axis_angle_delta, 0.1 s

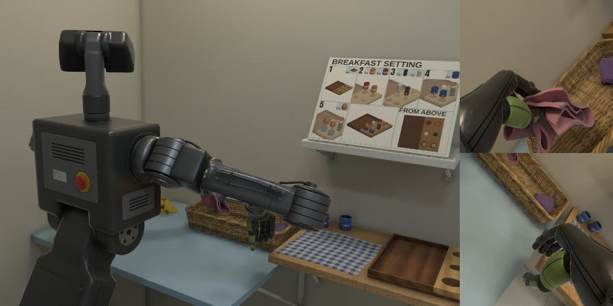R 422 -234 123, 1 1 -100, 96 28 1, 45, tips 15 16 124, 21 77 125, 4 77 125, -12 77 121, -28 79 109. L 667 90 197, 33 -10 -94, -89 31 -34, 3, tips 12 -40 123, 25 -56 125, 4 -60 127, -12 -51 120, -28 -53 109. Base. Camera -708 -872 707, 81 53 -23, 55 -83 2

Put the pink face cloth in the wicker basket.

right position: 0.0 0.0 0.0; gripper: 4.5; thumb: 0.0 0.0 0.0; index: 0.0 0.0 0.0; little: 0.0 0.0 0.0
left position: 5.1 -0.8 -0.9; rotation: -0.08 -0.33 0.94 8.5; gripper: 0.0; thumb: 0.8 -3.3 -1.7; index: -0.5 1.7 -0.8; middle: 0.0 1.2 -0.6; ring: 0.0 0.2 -0.1; little: 0.0 0.0 0.0
base: 0.0 0.0 0.0
